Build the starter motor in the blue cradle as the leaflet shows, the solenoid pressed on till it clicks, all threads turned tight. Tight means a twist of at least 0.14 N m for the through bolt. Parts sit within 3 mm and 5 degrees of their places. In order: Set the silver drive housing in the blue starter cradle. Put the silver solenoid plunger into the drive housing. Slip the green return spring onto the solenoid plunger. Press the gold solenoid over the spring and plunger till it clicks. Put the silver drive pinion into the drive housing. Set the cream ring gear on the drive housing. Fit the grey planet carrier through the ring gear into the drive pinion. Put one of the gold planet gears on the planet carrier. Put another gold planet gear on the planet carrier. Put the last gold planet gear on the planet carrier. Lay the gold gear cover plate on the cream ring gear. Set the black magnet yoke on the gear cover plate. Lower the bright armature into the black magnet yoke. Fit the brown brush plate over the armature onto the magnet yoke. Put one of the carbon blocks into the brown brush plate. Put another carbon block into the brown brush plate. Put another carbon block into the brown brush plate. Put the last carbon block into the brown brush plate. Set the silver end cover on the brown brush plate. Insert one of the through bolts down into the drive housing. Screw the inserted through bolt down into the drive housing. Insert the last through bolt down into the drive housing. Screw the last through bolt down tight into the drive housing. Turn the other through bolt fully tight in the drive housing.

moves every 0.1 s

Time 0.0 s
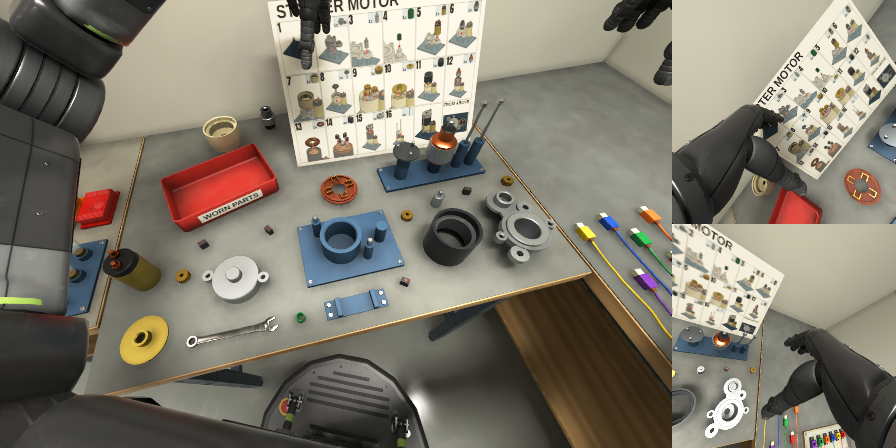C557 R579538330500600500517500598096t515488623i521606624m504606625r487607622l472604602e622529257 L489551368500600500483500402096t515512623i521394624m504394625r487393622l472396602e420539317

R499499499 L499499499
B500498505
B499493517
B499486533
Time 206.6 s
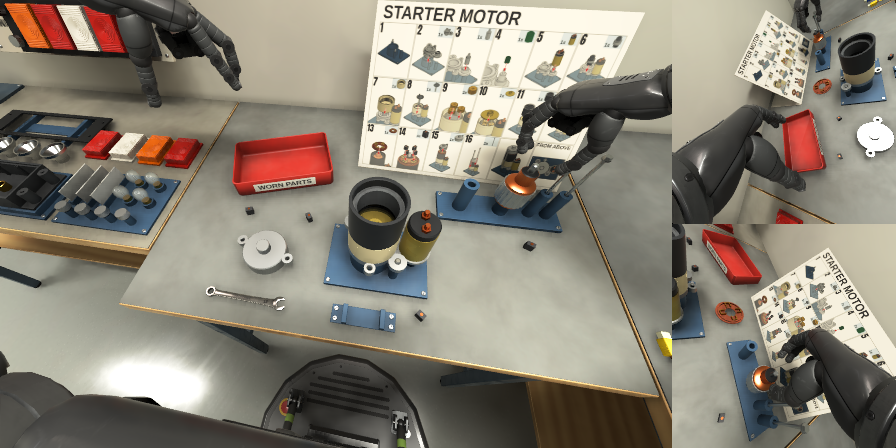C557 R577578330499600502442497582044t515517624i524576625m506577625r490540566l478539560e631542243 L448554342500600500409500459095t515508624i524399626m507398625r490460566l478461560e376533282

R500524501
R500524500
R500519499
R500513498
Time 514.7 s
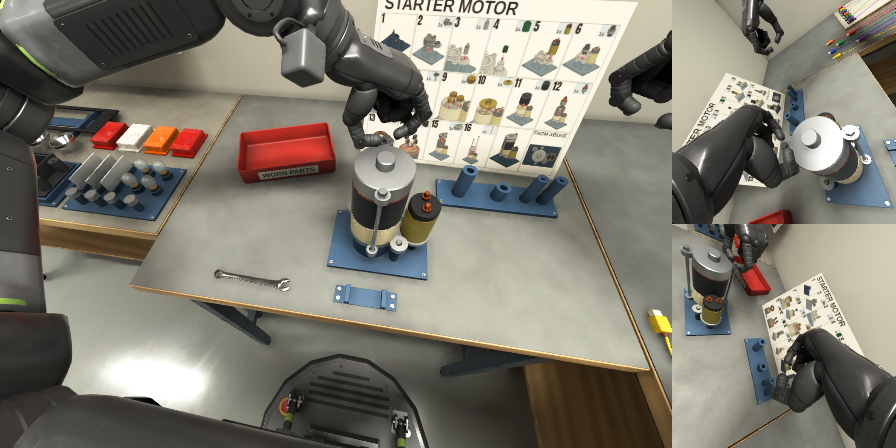C557 R585554318500600500437500578008t517530606i518564608m506543574r490541566l479539560e631548244 L515565325512599503403512478007t521470606i518438608m507456566r490459558l478459552e409536312

Lm500500506l500501504
Lt498500501m500501505
L498499499500500500500m500501504r500500502l500500502
L498499498r500500502
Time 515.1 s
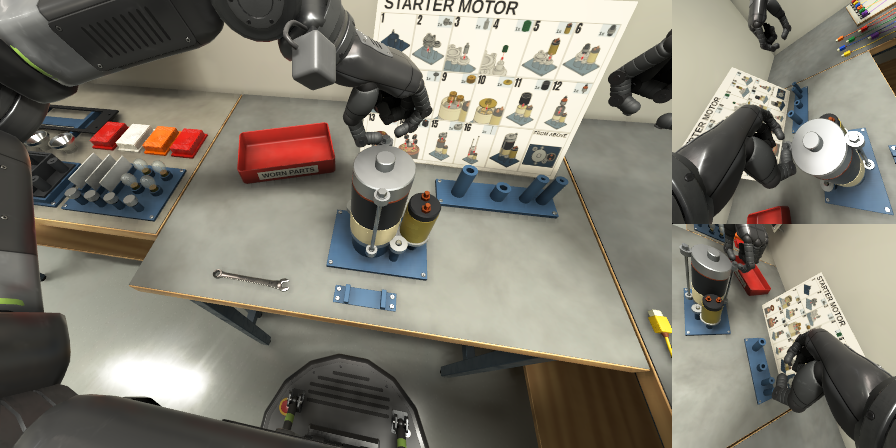C557 R585554318500600500437500578008t517530606i518564608m506543574r490541566l479539560e631548243 L515565325512599503404512475007t518469607i518437608m507457573r490460563l478460557e409535312

L499499498r500500502
L499499499500499500500t499496500i500503500r500500502l501501502
L499500499500494500500t499495500i500505500
L499501499500489500500t500495500
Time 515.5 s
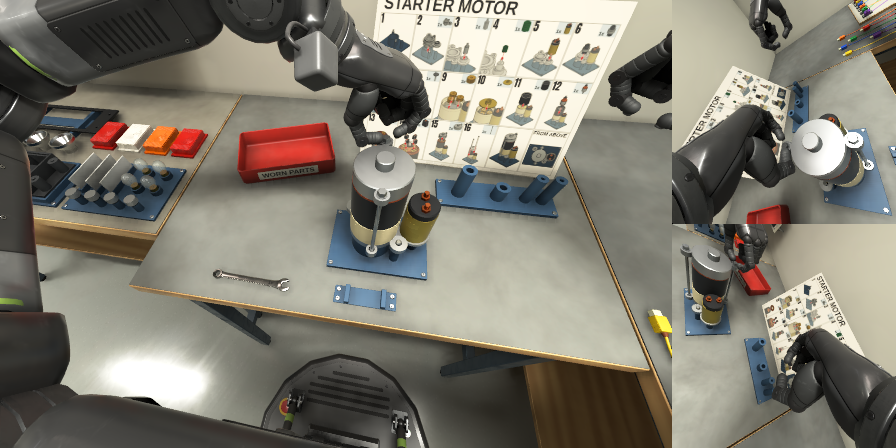C557 R585554318500600500437500578008t517530606i518564608m506543574r490541566l479539560e631548243 L515565325512599504405512472003t517467607i518439608m507457574r490460566l479461559e409535312

L499501499500490500500t500502500i500505500
L499502499500494500500i501505500
L499505499i501505500
L499507499t501495498i501505497
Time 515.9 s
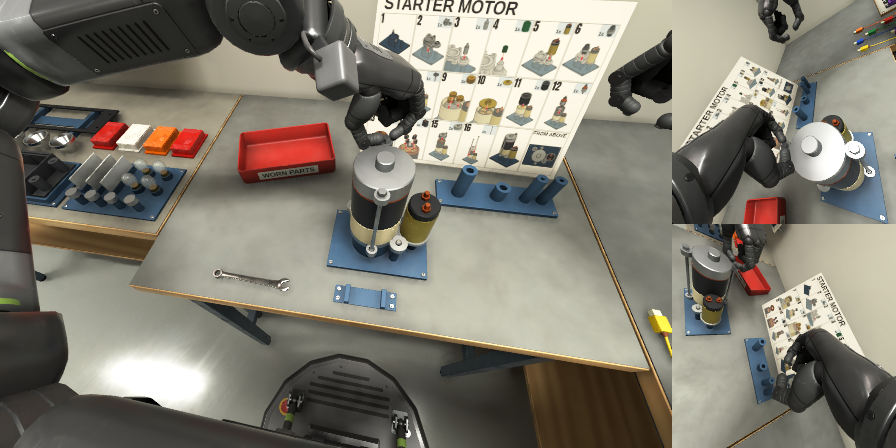C557 R585554318500600500437500578008t517530606i518564608m506543574r490541566l479539560e631548244 L515565325512599505408513462002t517467606i519444608m507457574r490460566l479461559e409533311

L498508499500502501500t502488495i502509493m500500498r500500497l500499498
L498507499499507501500t502491497i501506496m500500497l500500497
L500507499499521501500i501508496r500500497
L501506499500535500500t501492498i501510496m500500497r500499498l500500498e508532510
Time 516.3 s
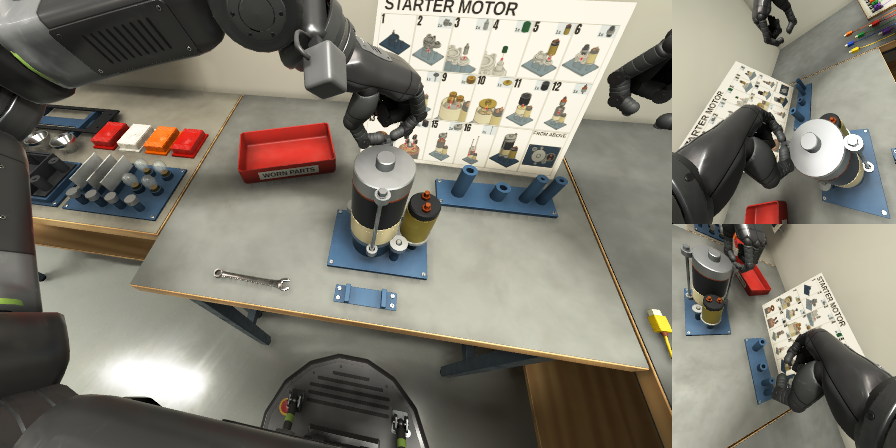C557 R585554318500600500437500578008t517530606i518564608m506543574r490541566l479539560e631548244 L515566326512599503404512474000t518465604i519443607m507457571r490460563l479461557e409536312

L501507499500545500500i502510495r500499498
L501507498500548500500
L501507498500549501500t500491497i502511495m500499499l500499499
L501506497500550501500t500490496i502512494m500499499r500500499
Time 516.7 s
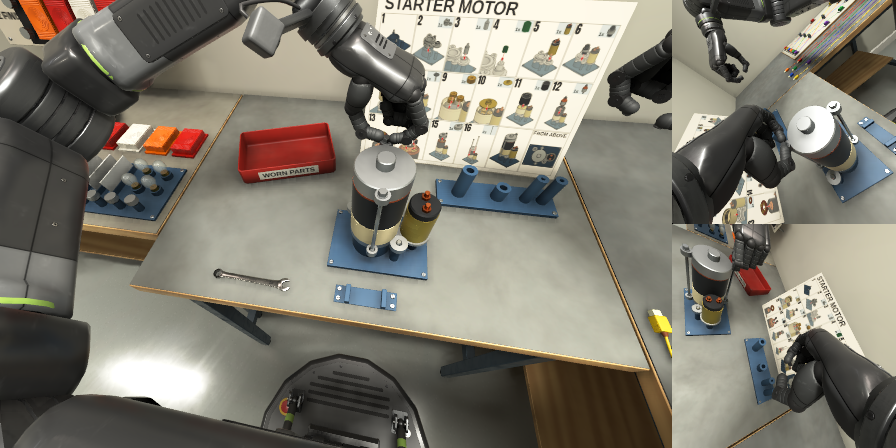C557 R585554318500600500437500578008t517530606i518564608m506543574r490541566l479539560e632548244 L515566325511599496407512536000t520465604i519443607m507457569r490459561l478460555e419547318

L501507497499550500500e548508511
L501507497499547500500t500489495i503513493m500500499r500500499e548499508
L500506498499532500500e533497504
L500506498499515500500t500487494i503514492l501500499
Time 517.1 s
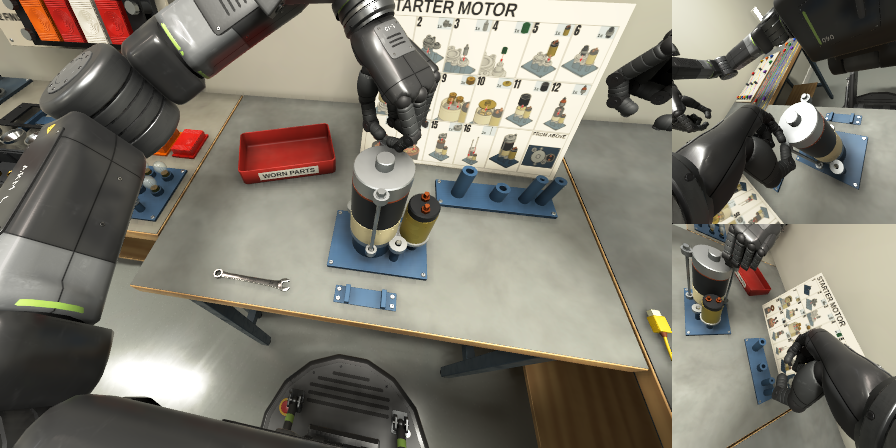C557 R585554318500600500437500578008t517530606i518564608m506543574r490541566l479539560e631548244 L515566325508599491443512582000t520464604i519444607m507456568r490459560l478460555e436547321

hold
hold
L500507499t499486493i503515491m500500499r500499499
L500505499t500492496i502509495r500500499
L500500499499500501500t500499500i500501500m500500501r500500501
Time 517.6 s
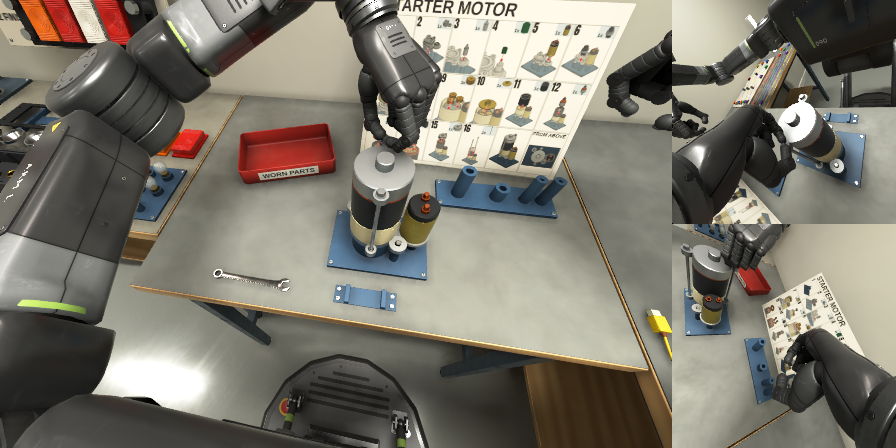C557 R585554318500600500437500578008t517530606i518564608m506543574r490541566l479539560e631548244 L515566324508599490446512583000t520464605i519445607m507456567r490458560l479460554e437547321

L500497499499499501500t500501500i499499500m500500501r500500501
Lt500502500i499498500
L500498499500491500500t500503499i499497500
L499498501500472500500t500503499i500496500
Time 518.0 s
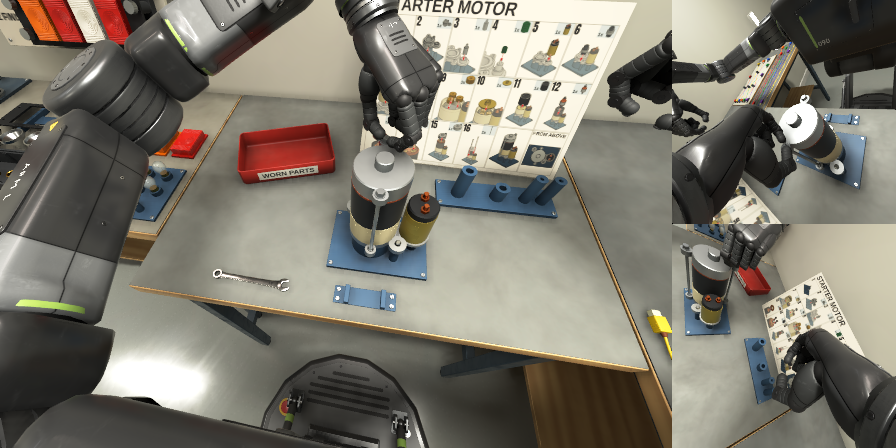C557 R585554318500600500437500578008t517530606i518564608m506543574r490541566l479539560e631548243 L515565324507599491441512580002t520467606i518443608m507456568r490459561l479460554e435546321

L498498502500455500500t500504500i499496500e452496491
L496499502499448499500t500503499i500497500
L496498501499448499500t501503499
L497498500500449499500t501503499e461476483
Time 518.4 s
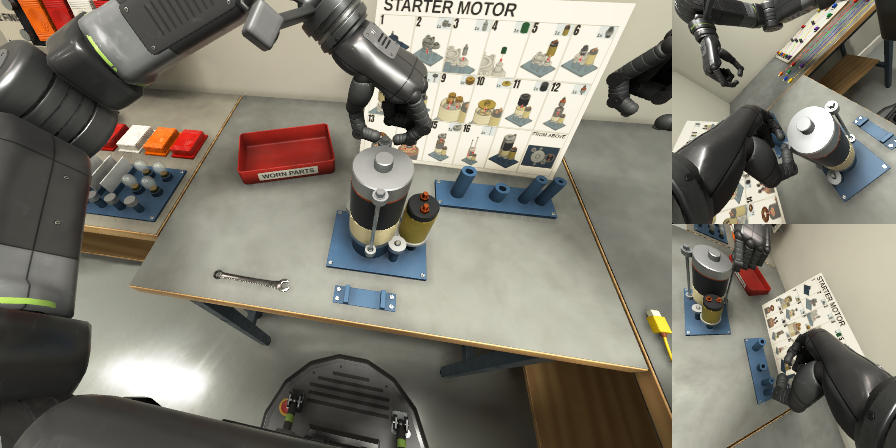C557 R585554318500600500437500578008t517530606i518564608m506543574r490541566l479539560e631548243 L515566325510599496407511535007t520470605i518439608m507456568r490459561l479460554e416544316

L498498499500451499500t499499500i500498500m500500502r500501502l500500502e472464482
L498498498500453499500t498498501m500500504r500500502l500502503
L498498498500457499500m499500505
L499499499500472499500t498499501r500500502l500501503
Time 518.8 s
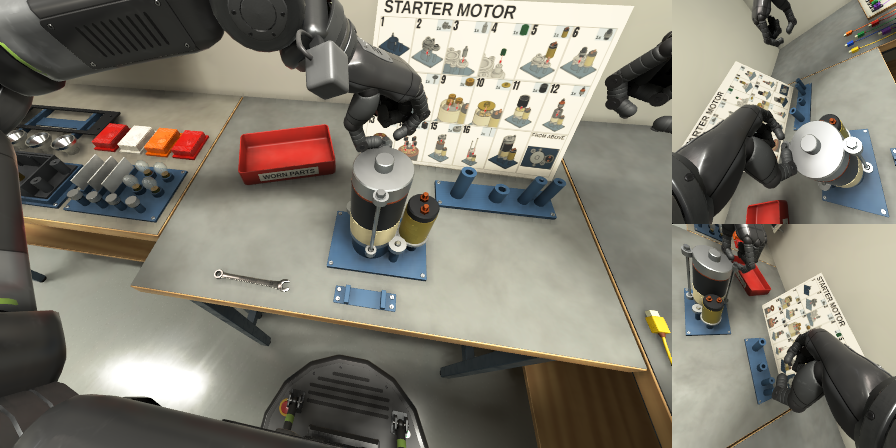C557 R585555318500600500437500578008t517530606i518564608m506543574r490541566l479539560e631548244 L514566326511599505408512462007t519469606i518437608m507456571r491459562l479461557e409530311

L499499500500488499500m500500503
Lr499500502
Lm500500501r499500502l500500502
hold
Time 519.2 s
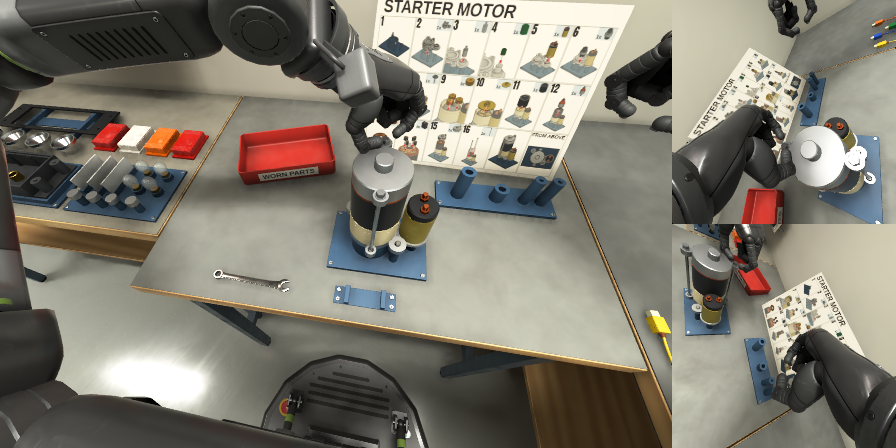C557 R585555318500600500437500578008t517530606i518564608m506543574r490541566l479539560e631548243 L514566326511599506413512452007t518469606i518437608m506456574r490459565l478461559e409528310

L499500499500497500500t500495500i500505500r500501501
L499501499500492500500e503491498
L499501499500489500500i500505500
L499500499500491500500t500502500i501505500
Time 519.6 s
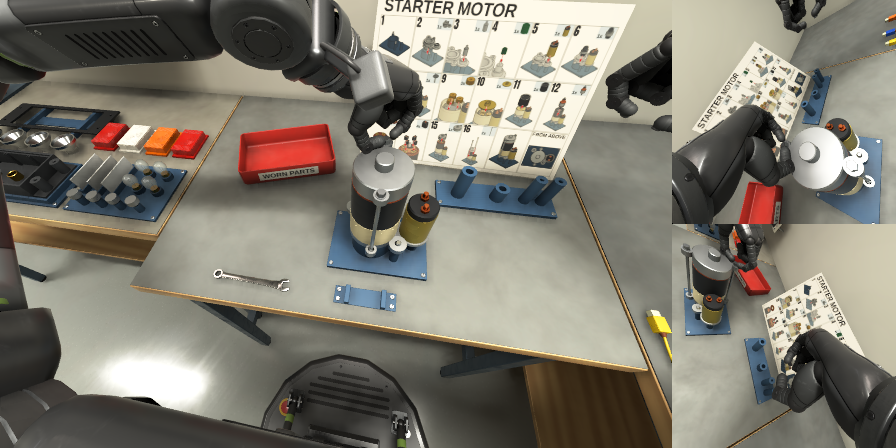C557 R585555318500600500437500578008t517530606i518564608m506543574r490541566l479539560e631548244 L514566326510599507418512445002t517466606i518441608m506456574r490460566l478461560e410525309

L500502500500495500500i500505500
L499507500t501493496i501508495m500500499r500500499l501499499
L499509499500501500500t503481489i504517487m500500497r500500497l501500497
L498509499500503500500t504472482i506523479
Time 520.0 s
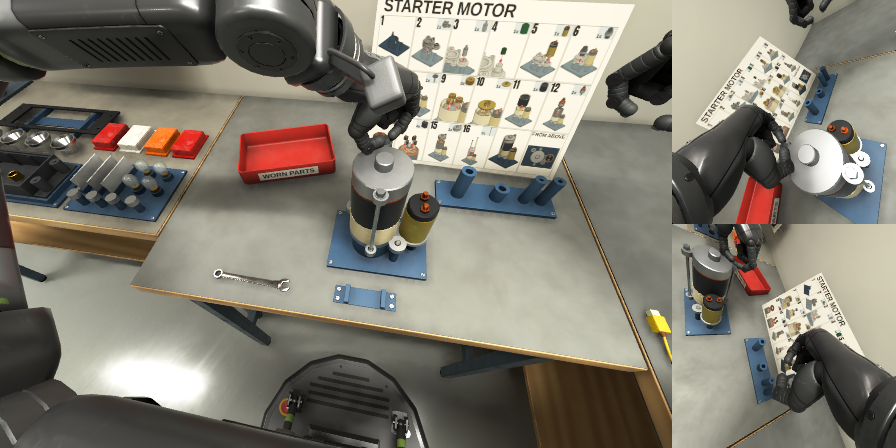C557 R585555318500600500437500578008t517530606i518564608m506543574r490541566l479539560e631548244 L514566326510599508420513441001t517465604i519443607m506456573r490460565l479461559e410525310

L499508499500510500500t504474483i506524480m500500497r500500497l501500497
L500508499499524501500t504473483i506526480m500500497r500500497l501499497
L501508499499537501500t504474483m500500497e495532508
L501508499500544501500t504474482m500500497r500500497l500500498e503542513
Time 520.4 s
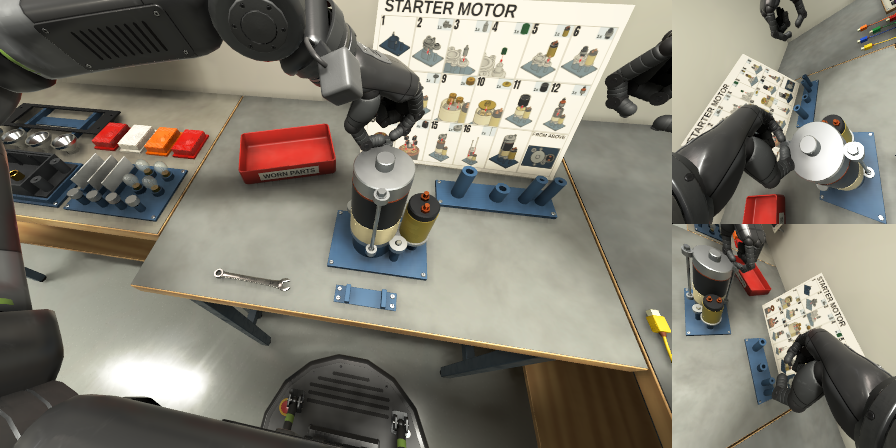C557 R585554318500600500437500578008t517530606i518564608m506543574r490541566l479539560e632548244 L515566326512599504407512467000t519464605i518442608m506456569r490460561l479460555e409531311

L502508498500546501500m500500497r500499497l500500498
L502509497500547501500
L502509497499547500500m500500497r500499498l500499498
L502508496499547500500
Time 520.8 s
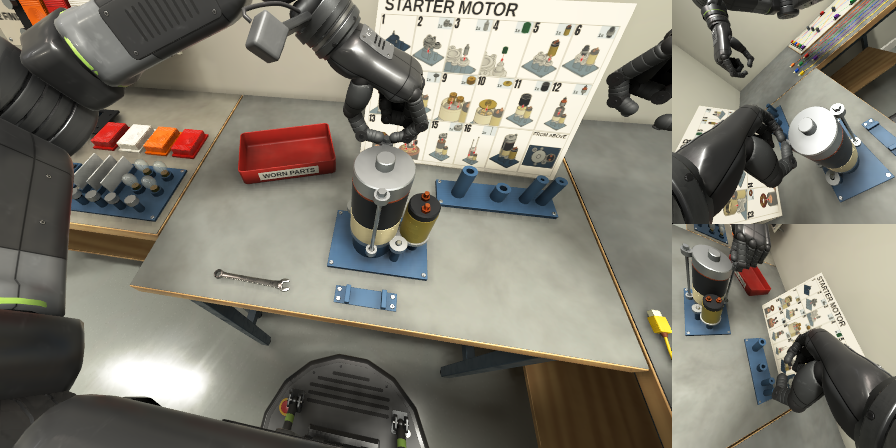C557 R585554318500600500437500578008t517530606i518564608m506543574r490541566l479539560e632548244 L515566326512599497405512528000t522463604i519443607m506456566r490459558l479460553e416544316

L502508496500543500500e538513512
L502508495500527500500m500499498r500499499l500499499
L501508496
hold
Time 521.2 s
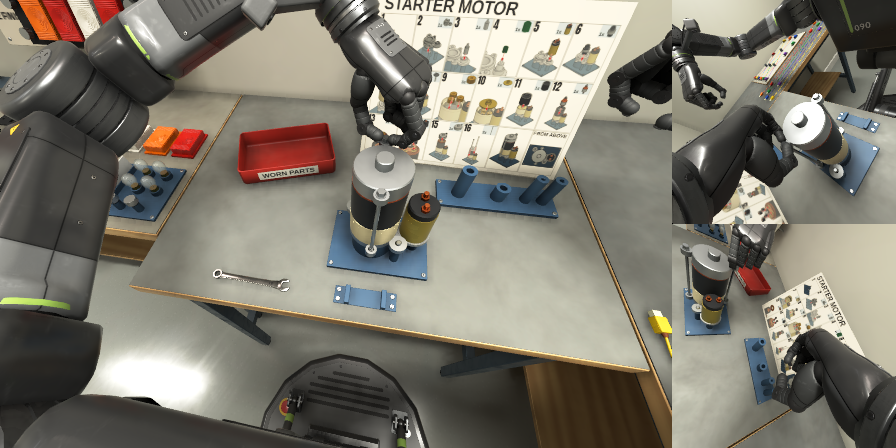C557 R585554318500600500437500578008t517530606i518564608m506543574r490541566l479539560e631548243 L515566325510599492423513562000t524463604i519443607m506456564r490459557l478459552e426546319

Lr499499499l500499499
Lt500477485i506524482
L501504496t499489494i503512493r500499500
L501499496500499500500t500501500i500501500r501501501l500501501
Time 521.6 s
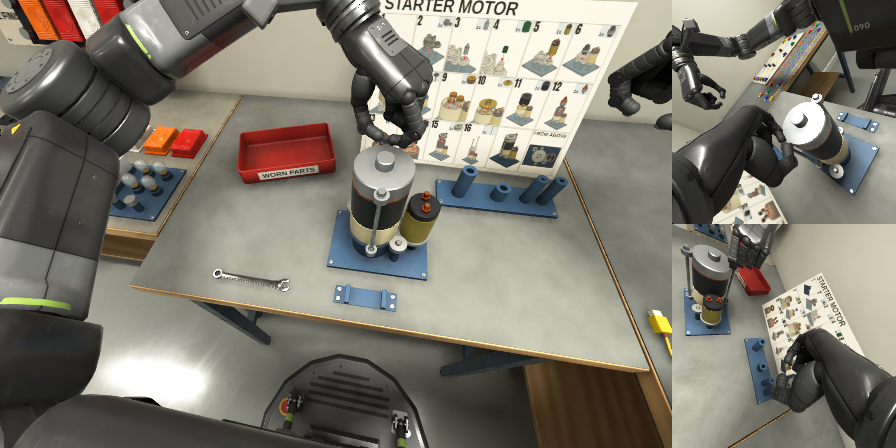C557 R585554318500600500437500578008t517530606i518564608m506543574r490541566l479539560e631548243 L515566325509599492423512562000t524464604i519443607m506455563r490458556l478458551e427546319

L500497497i500499500
L500497497500499500500t500501500i500497500
L499498498500488500500t500502500i499496500
L499499500501472500500t500503501i499496500
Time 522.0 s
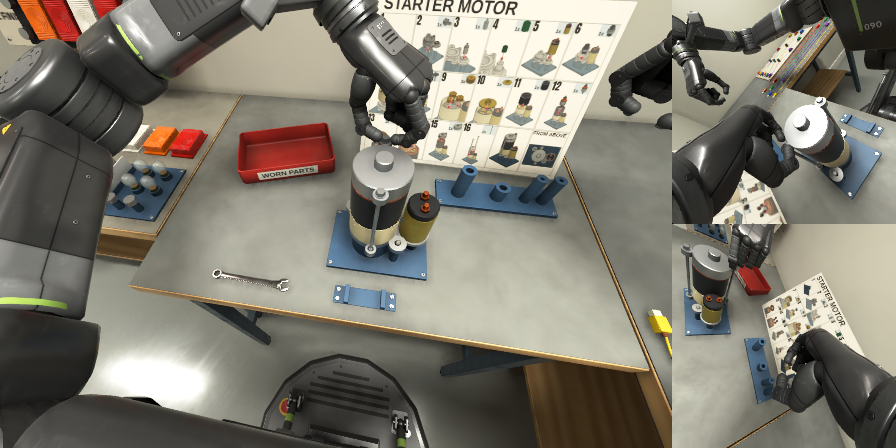C557 R585554318500600500437500578008t517530606i518564608m506543574r490541566l479539560e631548243 L515565324510599493416512552003t524466605i518441607m506455563r491459557l478459552e425545319

L498499500501462500500t500503500e464488488
L497498500500459499500t499502499i500498500m500500502r500500501l501500501
L497498500500458499500t497501500i500498500m500501505r500501502l501501502
L498499500500459499500t496500501m500502507r499501506l501502503
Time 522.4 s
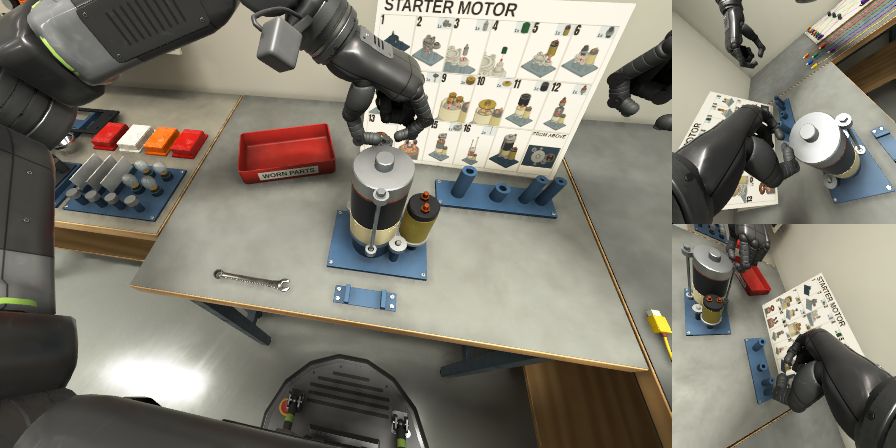C557 R585554318500600500437500578008t517530606i518564608m506543574r490541566l479539560e631548243 L515565325512599500401512505007t523469605i518438607m506456565r491459558l478459553e412539314

L499499499500470499500t496500502m500501507l501502503e487479490
L499499499t497500501m500500506l500501505
Lt498500500r500500502l500500504
Lt498500500r500500502
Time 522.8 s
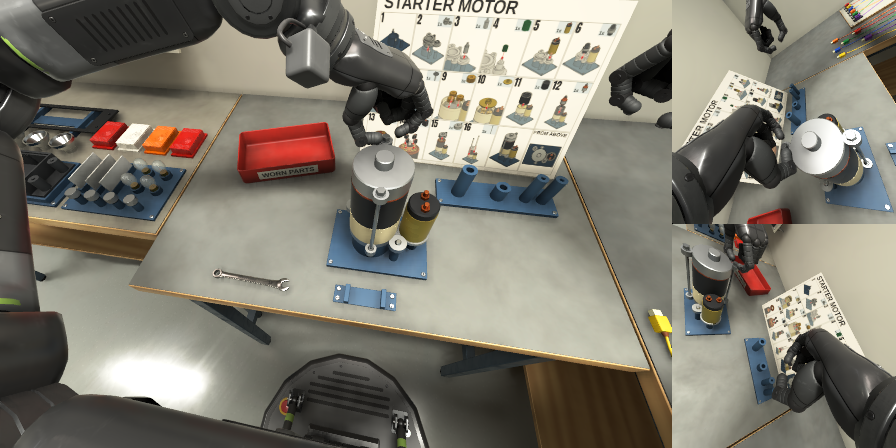C557 R585554318500600500437500578008t517530606i518564608m506543574r490541566l479539560e631548243 L515565325512599503403512479007t519469606i518437607m506457573r490460564l478461558e408533311

L499499499500500500500m500500501r500500502l500500502
Lm500500501r500500502
hold
L499499499500498500500t500496500i500503500
L498501499500493500500t500495500i500504500
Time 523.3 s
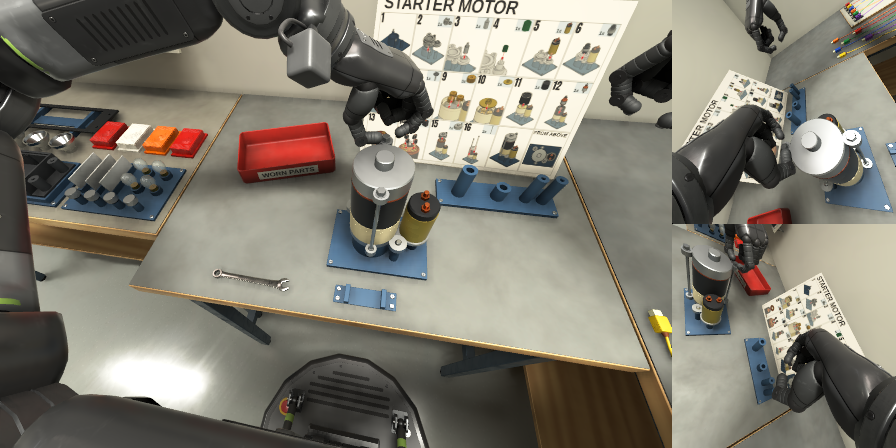C557 R585554318500600500437500578008t517530606i518564608m506543574r490541566l479539560e631548243 L515565325512599503403512477006t518468606i518437607m506457574r490460566l478461560e409533311

L498501499500489500500i500504500
L499501499500490500500t500502500i501504500
L500502500500494500500i500504500
L500506500i500504500
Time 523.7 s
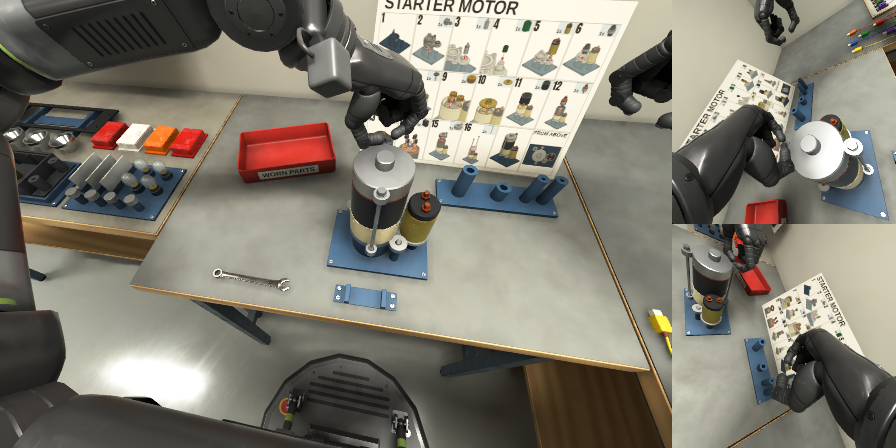C557 R585554318500600500437500578008t517530606i518564608m506543574r490541566l479539560e631548244 L515565325512599504407512466002t517466605i519442608m506457574r490460566l478461560e409531311

L499508499500501500500i500504500
L498508499500502500500t500499501i500501499
L498508499500508501500t502488496i503512493m500500498r500500498l501499498
L499508499500522501500t503478489i505521485m500500497r500500497e505525508
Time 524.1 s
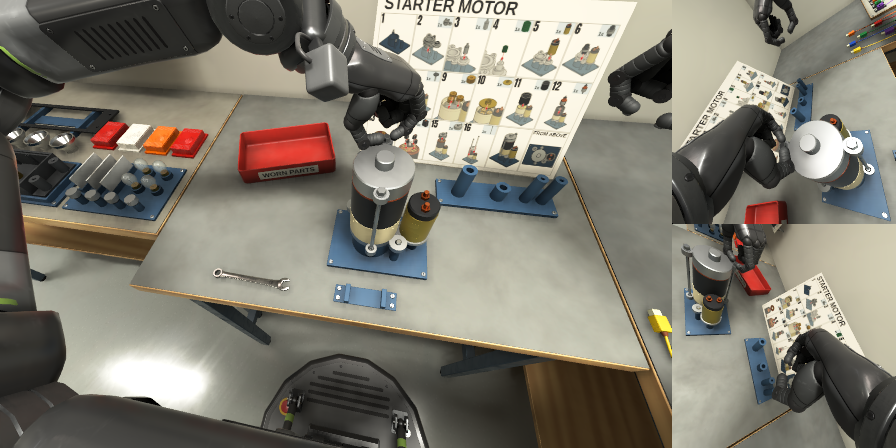C557 R585554318500600500437500578008t517530606i518564608m506543574r490541566l479539560e631548244 L515566326512599504406513469001t518466604i518442607m506457574r490460566l478461559e408532311

L500508499499536501500t504474484i507526479l501499497e512536513
L501508499499544501500t503474483m500500497r500500497e521535515
L501508498500547501500t502474483m500500497r500500497l500500498e529528515
L502508497500547500500i507527478m500500497l500500498e535520514
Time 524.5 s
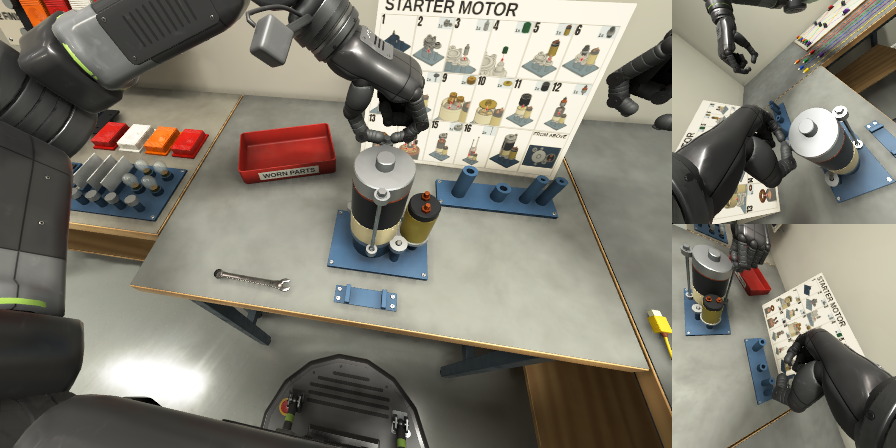C557 R585554318500600500437500578008t517530606i518564608m506543574r490541566l479539560e632548244 L515566326512599498403512523000t522464604i518442608m507457570r490460562l479460556e416544316

L502508496499548500500m500500497r500500497l500500498e541515513
L501508495500547500500e545510511
L501508495500544500500t499475483m500500497r500499497l500499498e545507508
L501508495500528501500
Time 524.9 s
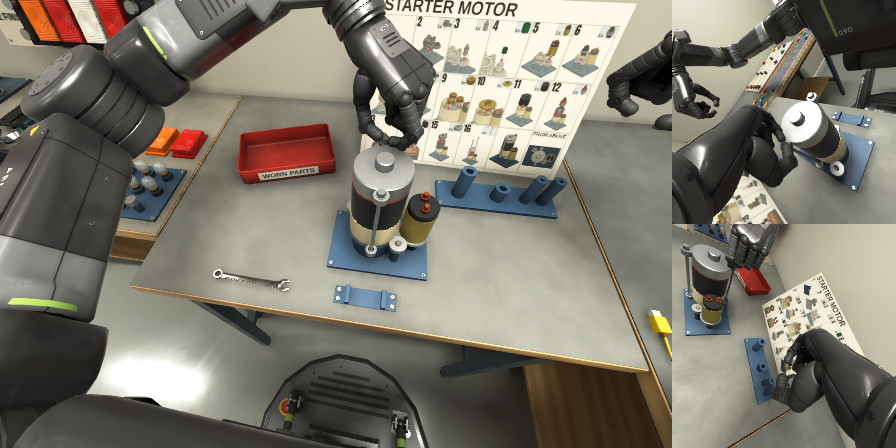C557 R585554318500600500437500578008t517530606i518564608m506543574r490541566l479539560e631548243 L515566325509599491435512575000t524463604i518442608m507457566r490460559l479460554e432547320

L500508496500512501500m500500497r500499498l500499498
hold
hold
Lm500499499r500499499l500499498
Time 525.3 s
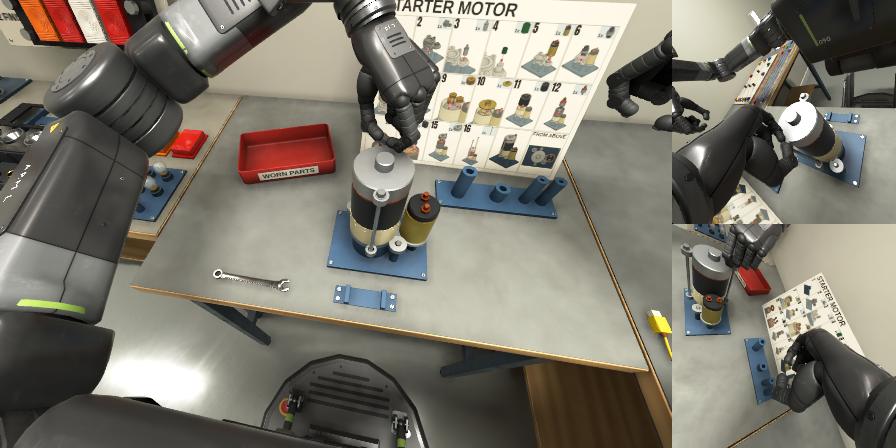C557 R585554318500600500437500578008t517530606i518564608m506543574r490541566l479539560e631548243 L515566325507599490443512581000t524463604i518443607m507457564r490459557l478459552e436547321

Lt499476485i506526480
L500504497500500500500t498488494i503514492l500500499
L500498497500499500500t500501500i500501500m500501501r500501501l500501501
L500497497i500499500
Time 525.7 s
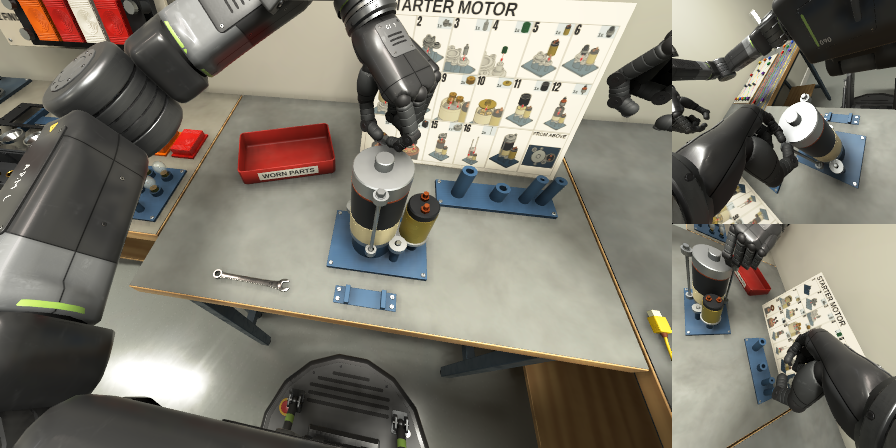C557 R585554318500600500437500578008t517530606i518564608m506543574r490541566l479539560e631548243 L515566324507599490442512581000t524464604i519444608m507456563r490459557l478459551e436547321

L500497497t500502500i500497500
L499497499500489499500t500502500i500496500
L499498500500471500500t499503499i499496500
L497499501500458500500t499503499i499497500e456496492
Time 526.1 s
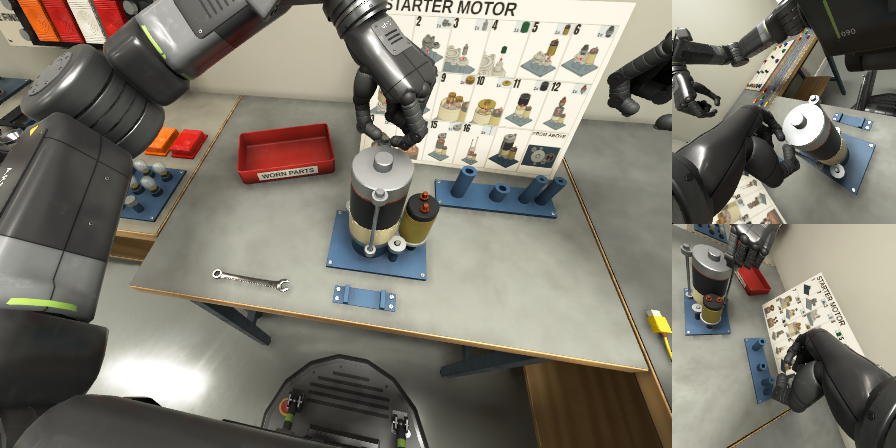C557 R585554318500600500437500578008t517530606i518564608m506543574r490541566l479539560e631548243 L515565324509599492424512563004t524467604i518439608m507457564r490459557l478459552e430547320

L497499500500454499500
L497499500500453499500t498501501i500498500m500500504r500500503l501501502
L498499500500454499500t496500502m500500506r500500504l501503503e465480485
L498499500500454500500t495500502m500500506l501501505
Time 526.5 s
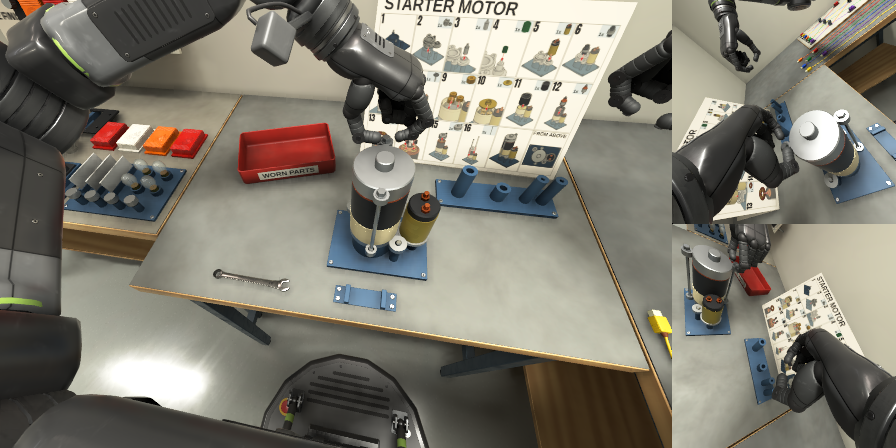C557 R585554318500600500437500578008t517530606i518564608m506543574r490541566l479539560e631548243 L515565325512599500401512504007t521469605i518437608m507457568r490459560l479461554e413541315

L498499499500455500500m500500506r499499504
L499498499500465499500t498500501r500499503l500500502
L499498499t499500500m500499503r500500502l500500502
L499499500500495499500t499500500r500500502
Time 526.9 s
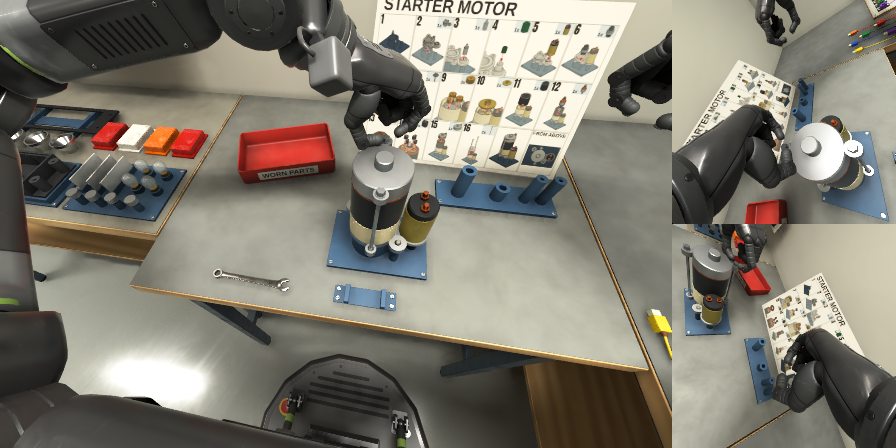C557 R585554318500600500437500578008t517530606i518564608m506543574r490541566l479539560e631548244 L515565325512599504407512466007t519469606i518437608m507457573r490459564l478461558e409533311

Ll500500502
Lr500500502
L499499499500499500500t499498500i500503500r500501501
L498500498500494500500t499495500i500505500m500500501r500501501l501500501
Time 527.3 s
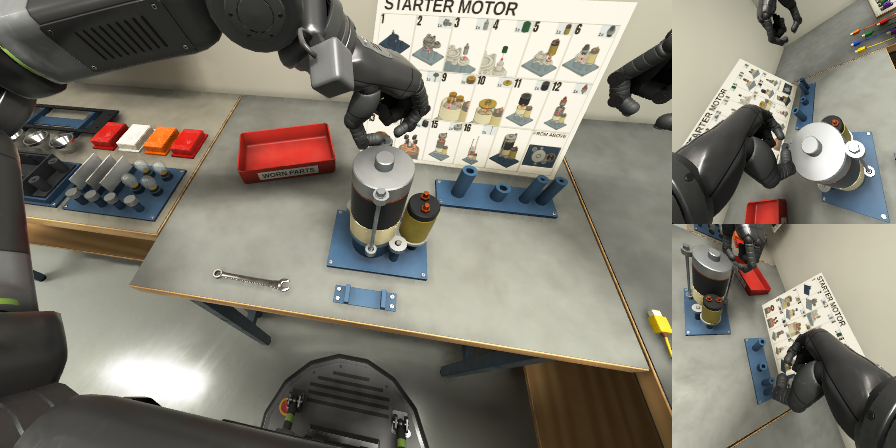C557 R585554318500600500437500578008t517530606i518564608m506543574r490541566l479539560e631548243 L515565325512599505407513465007t518469606i518437608m507456574r490459566l478461559e409533311

L498502499500489500500
L498501499500490500500i500505500
L499501499500494500500t501503500i501505500
L500505499t501499499i501505498m500500499l500500499
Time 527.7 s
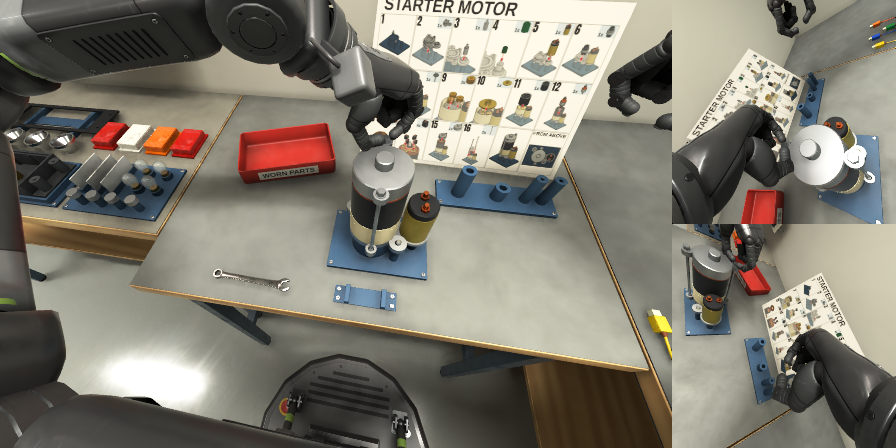C557 R585554318500600500437500578008t517530606i518564608m506543574r490541566l479539560e631548244 L514566326511599506413513453001t517466606i518443608m507456574r490460566l479461560e409531311

L499509499t502487492i503514490m500500497r500500498l500500498
L498509499500502501500t504476485i505521483r500500497l500500497
L499508499500506501500t505473483i506524481m500500497l501500497
L500508499499520501500i506526480m500500497r500500497
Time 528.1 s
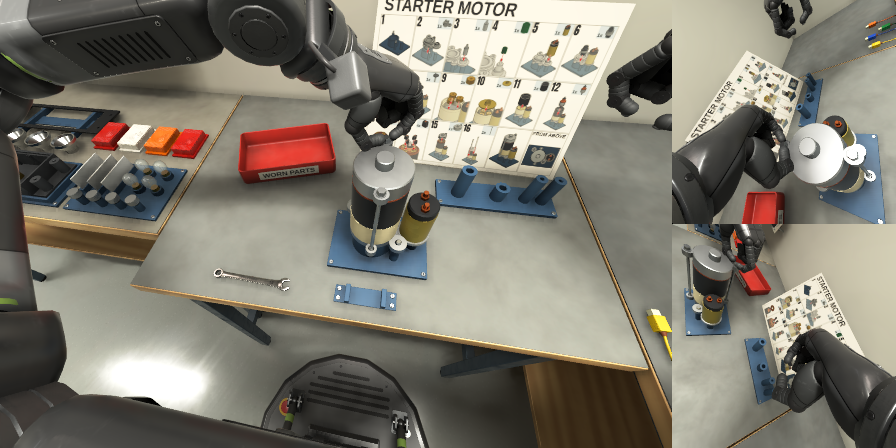C557 R585554318500600500437500578008t517530606i518564608m506543574r490541566l479539560e631548244 L514566326511599506411513456000t517465604i519443607m507456571r490460564l479461557e409532311

L500508499499534501500m500500497r500500497l501499497
L501508499499543501500t504474482m500500497
L502508498500546501500m500500497r500500497l500500498e519526513
L502509497500547500500m500500497r500500497l500500498e526524514
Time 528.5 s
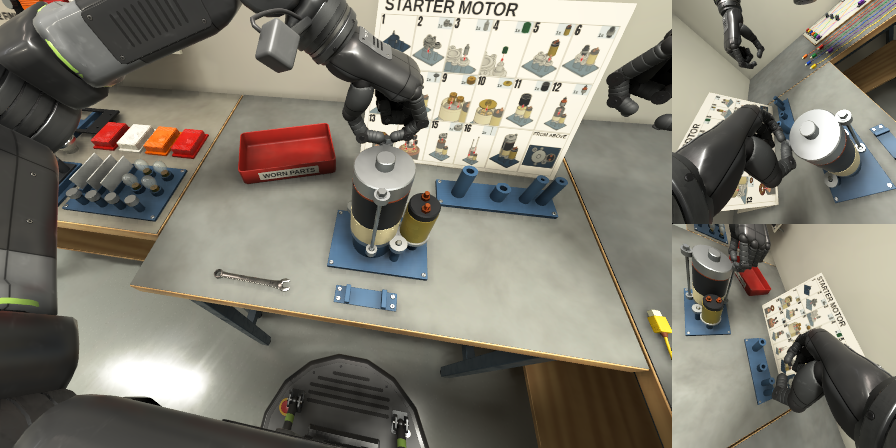C557 R585554318500600500437500578008t517530606i518564608m506543574r490541566l479539560e632548244 L515566326512599499402512515000t521464604i518443607m507456567r490460560l479460554e412541314

L502509496500547500500e535521515
L502508495500547501500m500500497r500499498l500499498e541517514
L502508495500545501500e545512512
L501508495499532500500e532508507
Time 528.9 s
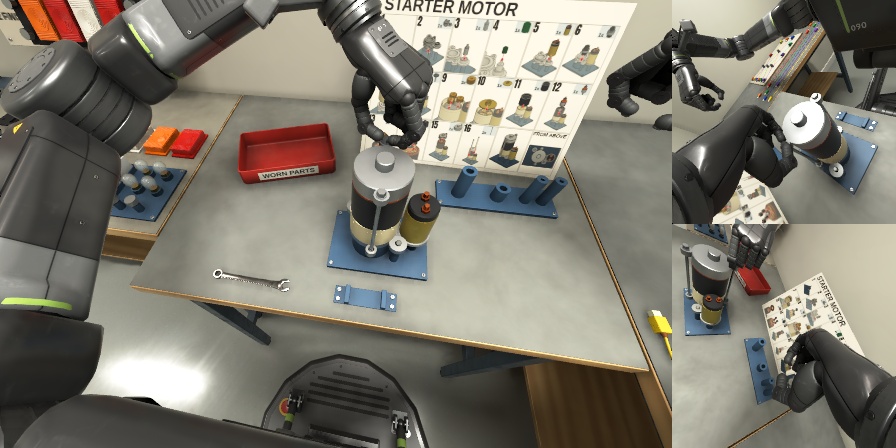C557 R585554318500600500437500578008t517530606i518564608m506543574r490541566l479539560e631548243 L515566325509599492428512568000t523463604i519443607m507456564r490459558l479460552e427546319

Lm500499498r499499499l500499499
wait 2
Lr500499499
L500507497t499485491i504516490
L500505497t500499499i500502499r500500501
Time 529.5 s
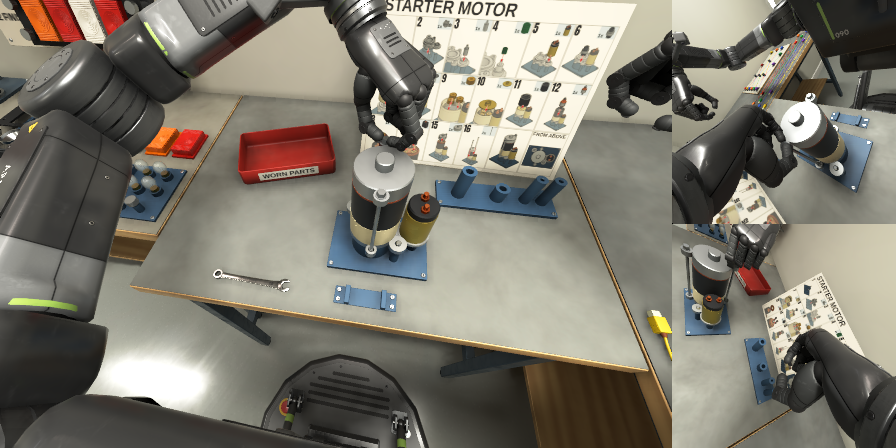C557 R585554318500600500437500578008t517530606i518564608m506543574r490541566l479539560e631548243 L515566325509599491432513572000t523463604i519443607m507455562r490458556l478459551e431546320

L500503497t500501500i500499500r500501501
L500500497t500502500i500498500
L500496497t500503501i500497501
L500489498t500503501i499497500
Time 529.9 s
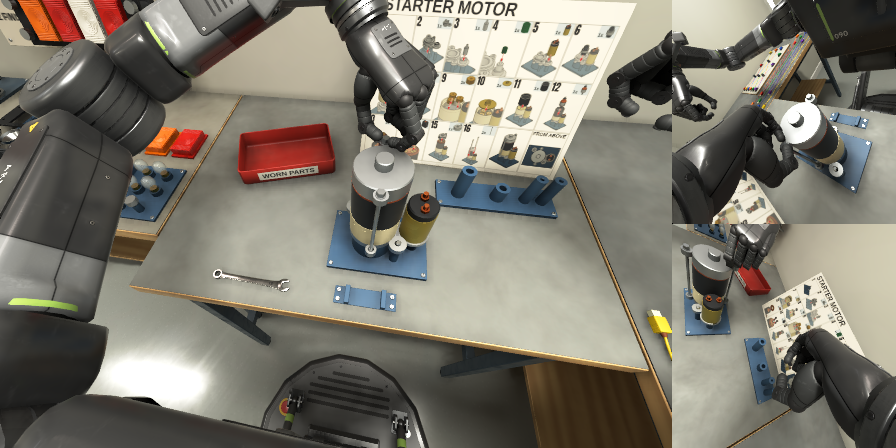C557 R585554318500600500437500578008t517530606i518564608m506543574r490541566l479539560e631548243 L515566324508599491432512573002t523466604i519441607m507455562r490459557l478459551e431546320

L500487499t500504500i499497500
L499491499t499502500i499497500m500501502r500500501l500501501
Lt497502501m500501506r500502503
Lt496501502r500501506l501502505
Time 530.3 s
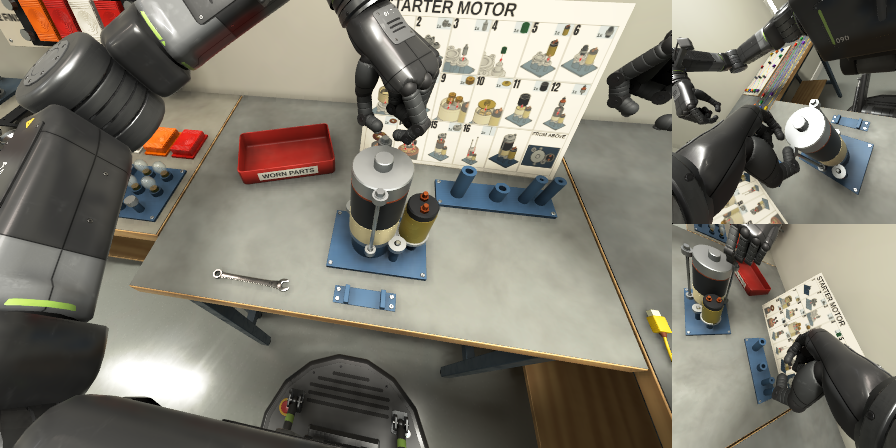C557 R585554318500600500437500578008t517530606i518564608m506543574r490541566l479539560e631548243 L515563324508599491432512573007t523469604i518438607m507456563r490459558l478459552e432544320

Lt496501502m500500506l501501504
Li500499500m499500506r500500503
Lm499500505r500500502l500500502
L499497499500499500500t499499500m500500502r500500502
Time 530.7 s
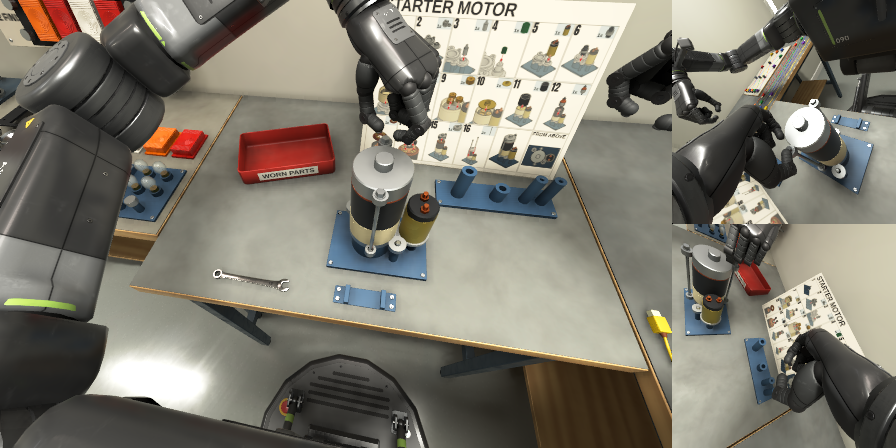C557 R585554318500600500437500578008t517530606i518564608m506543574r490541566l479539560e631548243 L515563324508599491432512573008t519470606i518437607m506456571r490460563l479461556e432544320

L498493499500495500500m500500502r500500502l500500502
L498489497501490500500i500501500r500500502
L497487494501486500500l500500502
L497488491500483500500e478490494
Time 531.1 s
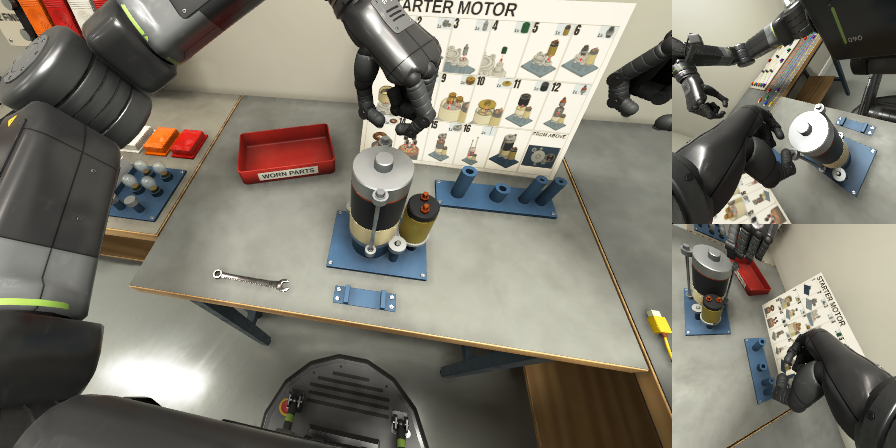C557 R585554318500600500437500578008t517530606i518564608m506543574r490541566l479539560e631548243 L515559323509599492424512564007t518469606i518437608m506457574r490460566l478461558e428542319

L497492490500481499500
L497495489500480499500
L496498488500480500500
L496500486500481500500
